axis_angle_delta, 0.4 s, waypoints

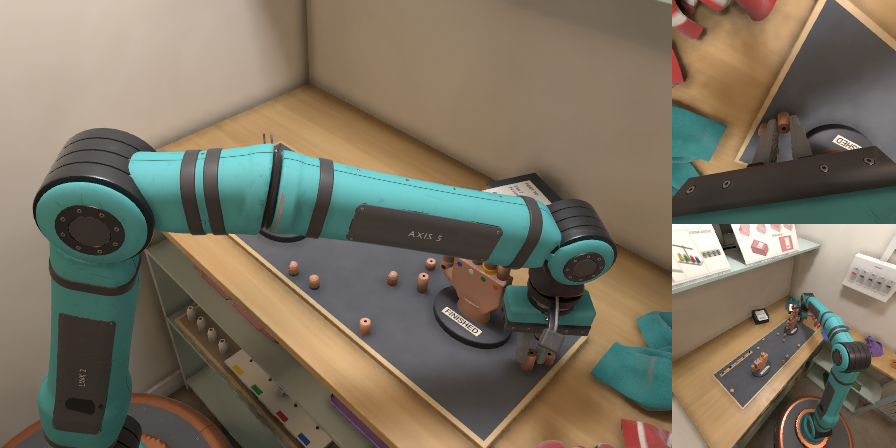R 710 -292 896, 0 0 -100, -86 51 0, 17. Camera 224 -632 1604, 33 68 -66, 90 -44 0

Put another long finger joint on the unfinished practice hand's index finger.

position: 0.0 0.0 5.2; rotation: -0.60 -0.80 0.00 0.1; gripper: 0.0
